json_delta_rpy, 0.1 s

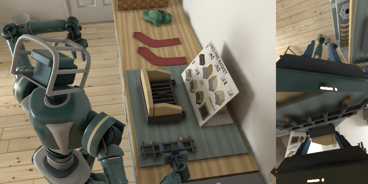R 301 -381 95, 64 62 -46, -69 72 1, 81. L 373 259 284, 0 -1 -100, 27 -96 1, 46. Base. Camera -328 -665 1225, 54 40 -74, 59 -81 -1

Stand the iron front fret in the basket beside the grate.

{"right": {"position": {"x": -2.3, "y": -1.3, "z": -6.1}, "rotation": {"roll": 0.4, "pitch": -0.6, "yaw": -0.3}}}
